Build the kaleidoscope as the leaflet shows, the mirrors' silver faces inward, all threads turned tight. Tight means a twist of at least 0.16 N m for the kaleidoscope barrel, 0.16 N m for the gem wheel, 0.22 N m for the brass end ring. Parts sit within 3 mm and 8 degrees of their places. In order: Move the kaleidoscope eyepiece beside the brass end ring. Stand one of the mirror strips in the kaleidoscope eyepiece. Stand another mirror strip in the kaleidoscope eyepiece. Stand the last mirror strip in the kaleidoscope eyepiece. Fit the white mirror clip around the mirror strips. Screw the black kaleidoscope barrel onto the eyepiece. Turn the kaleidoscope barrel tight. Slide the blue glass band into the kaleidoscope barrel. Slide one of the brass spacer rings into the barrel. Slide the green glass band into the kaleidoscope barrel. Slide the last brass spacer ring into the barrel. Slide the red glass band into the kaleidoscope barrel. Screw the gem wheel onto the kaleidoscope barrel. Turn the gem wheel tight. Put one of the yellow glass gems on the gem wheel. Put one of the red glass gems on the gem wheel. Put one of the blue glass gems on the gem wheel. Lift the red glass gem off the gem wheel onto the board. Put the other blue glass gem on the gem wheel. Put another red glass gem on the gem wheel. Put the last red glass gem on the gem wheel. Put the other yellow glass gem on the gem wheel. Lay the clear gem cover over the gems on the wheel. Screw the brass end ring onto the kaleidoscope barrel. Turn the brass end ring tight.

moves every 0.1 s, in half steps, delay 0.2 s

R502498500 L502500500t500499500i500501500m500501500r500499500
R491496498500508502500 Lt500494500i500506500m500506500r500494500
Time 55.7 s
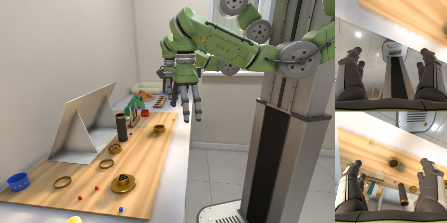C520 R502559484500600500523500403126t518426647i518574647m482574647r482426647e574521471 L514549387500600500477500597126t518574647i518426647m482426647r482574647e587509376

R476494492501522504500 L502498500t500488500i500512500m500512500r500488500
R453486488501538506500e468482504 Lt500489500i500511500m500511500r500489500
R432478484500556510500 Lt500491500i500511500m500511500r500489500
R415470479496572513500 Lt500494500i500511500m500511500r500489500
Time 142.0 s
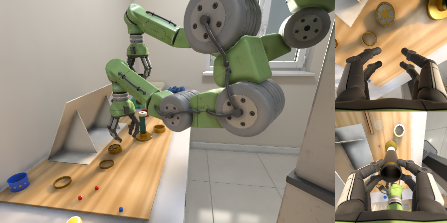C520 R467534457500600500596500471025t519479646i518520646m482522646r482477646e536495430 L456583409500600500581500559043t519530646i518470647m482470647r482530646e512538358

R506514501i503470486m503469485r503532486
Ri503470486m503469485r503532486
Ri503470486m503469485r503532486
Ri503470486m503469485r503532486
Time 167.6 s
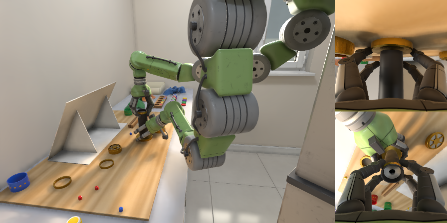C520 R468578457501600499405501469027t519482645i518524646m482524645r482481645e539520429 L466605458434561544445500417079t518548647i518453646m482470645r482529645e525569356

R500500500500608502500 Lt500482499i499527497m500497502r500503502
R500500502500608502500 Lt500485500i499521499m500490503r500511503
R500500502502608500500 Lt500488500i499518499m500489503r500512502
R500500500502608500500 Lt500490500i499516499m500491501
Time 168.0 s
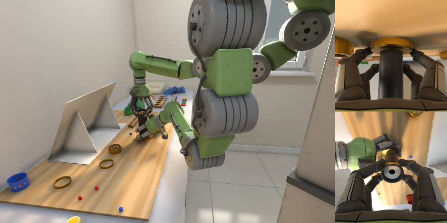C520 R468578457500600499412501547027t519481645i518524646m482523645r482481645e539516429 L465605458434562543445500417078t518547646i518453646m482480644r482519644e525569356

R500500500501606502500 Lt501491500i499514500m500493501r500507501
R501500502501590502500 Lt501492500i499512500m500494501r500505501
R501500502500564500500 Li499512500m500495501r500505501
R501500502500542500500 Lt500489499i499516499m500501499r500499499
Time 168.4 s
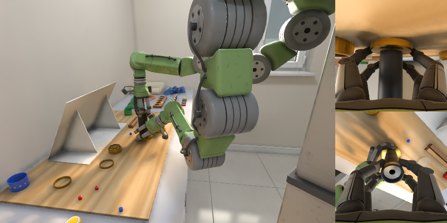C520 R467578457500600499471501596027t519481645i518524646m482524645r482481645e540512429 L465605458434561544445500417080t518548647i518452647m482469646r482531646e525569356

R501500502502528500500 Lt500485499i499522498m500508498r500492498
R501500502502520500500 Lt500482498i499527497m500513497r500487497
R501500502500516500500 Li499526497m500510498r500490498
R501500502500510502500 Lt501485499i499522498m500501500r500499500
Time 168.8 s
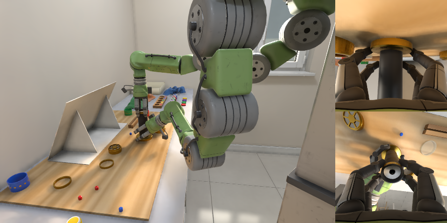C520 R467578457500600499500501600027t519481645i518524646m482524645r482481645e539510429 L465605458434561544445500417079t518548647i518452647m482471645r482528645e525569356

Lt501488500i499518499m500494502r500506502
R503500503502502500500 Lt501490500i499516499m500491502r500509502
Lt500491499i499514499m500492501r500508501
Rt499527487i501460479m501460480r501539478 Lt500492500i499512500m500493501r500507501
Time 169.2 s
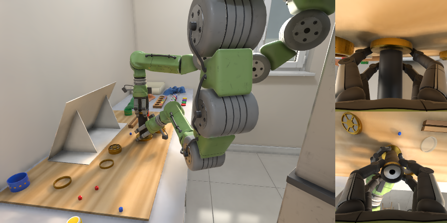C520 R467578457500600499505501600027t519481645i518524646m482524645r482481645e539510429 L465605458434561544445500417079t518548647i518452646m482473645r482526645e525569356

Rt499513495i501479493m501479493r501521492 Lt500493500i499511500m500495501
Rt500499500i500499500m500499500r500501500 Lt501490500i499514500m500499500r500501500
Ri500501500m500501500r500499500e500508502 Lt501486500i499520499m500507499r500493499
R501500502t500500499i500502500m500502500 Lt501482499i499526497m500513497r500487497
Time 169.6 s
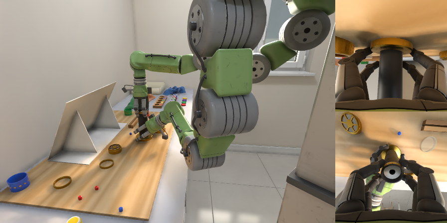C520 R467578457500600500505500600028t519480645i518524646m482524646r482480646e539510429 L465605458434561544445500417080t518548647i518452646m482466647r482533646e525569356

Rt500500499i500502500m500502500r500500499 Lt500481498i499528497m500513497r500487497
Rt500499500i500503500m500503500r500499500 Lt500486499i499521499m500501500r500499500
Rt500490500i500509500m500509500r500489500 Lt500494500i499510500m500487502r500513502
Rt499488501i500508500r500487500 Lt500495500i500509500m500484503r500516503
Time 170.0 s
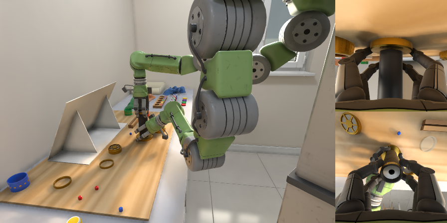C520 R467578457500600500506500600034t519477645i518526646m482526646r482477646e539511429 L465605458434561544445500417079t518547647i518452646m482478644r482521644e525569356

Ri500504501m500504501r500488500
Rt499497501m500501501r500496501 Lt500493500i500511500m500498500r500502500
Rr500500501 Lt500497500i500505500m500502499r500498499
Rt500501500r500502500 L502500499t501500500i500499500m500504499r500496499
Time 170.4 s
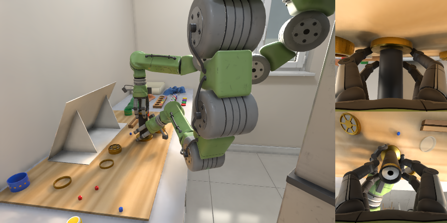C520 R467578457500600500506500600052t518465646i518534647m482534646r482464646e539511429 L466605458434562544445501416080t518548647i518452646m482463647r482536647e525569356

Rr500502500 Lt500501500m500501500r500499500
Ri500501500 Lt500501500i500498500m500499500r500501500
R504486499e500502502 Lt500502500i500498500m500498500r500502500e500498502
R504466499e500498502 Lt500503500i500496500m500496500r500504500
R504454501e500494502 L512494495t500508500i500490500m500486500r500514500
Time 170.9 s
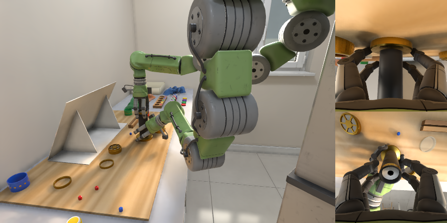C520 R467577457500600500506500600052t518466646i518534647m482534647r482466647e540511429 L465605458434562543445500416084t518550647i518450646m482465646r482534646e525569356

R508454500e501494502 L524484485t500509500i500489500m500485501r500515501
R525458506500504500500e512514503 L539474474495500497500t500489500i500509500m500501500r500499500
R551468512500508500500e534528504 L552468463491500494500t500481500i500512500m500505500r500495500e504492491
R582482520498512500500e557530503 L552464447488498489500i500512500m500505500r500495500e504502491
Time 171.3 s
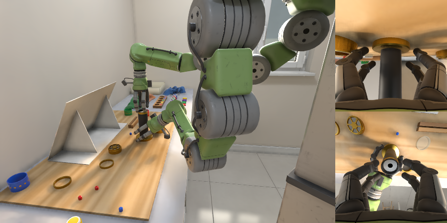C520 R469567458499600500507500600052t518466646i518534647m482534647r482466647e541512429 L470602455435563542445499417095t518555647i518444647m482453647r482546647e527568353

R608492530498518500500 L544460430489496485500i500511500m500504500r500497500
R623500536500522498500 L519460422492492482500t500503500i500506500m500508499r500492499
R629508535500524498500 L489464417495488478500t500488498i500525496m500527495r500474495
R631518536499524498500e590532493 L464470417499486477500t500499500i500503500m500500501r500500501
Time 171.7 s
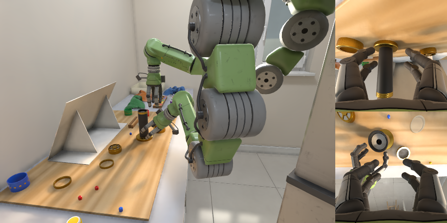C520 R490565464498600500519500598052t518466646i518534647m482534647r482466647e558519428 L478594441441573536447499415065t518540647i518459647m482461646r482538646e528568345

R629526537499522498500e584540494 L449474422501484478500m500493501r500508501
R615532534499520498500e570548492 L439480430503482480500e506484493
R598538528499518498500e555550493 L432484434502482482500e503486503
R571536519499512496500e539540493 L427486437502482484500i500498500r500502500e497490514
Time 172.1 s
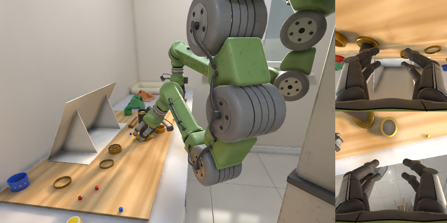C520 R517570472498600500535501594052t518466646i518534647m482534647r482466647e577528426 L468589424451581531458508410059t518538647i518463646m482464646r482537646e530566340

R547532511499508496500e524526495 L424486440504482484500e487494521
R523520506500504498500e513512497 L421488444504482484500e477494527
L419492443503480486500e466494531
Re500502500 L421492446503480486500e458490527
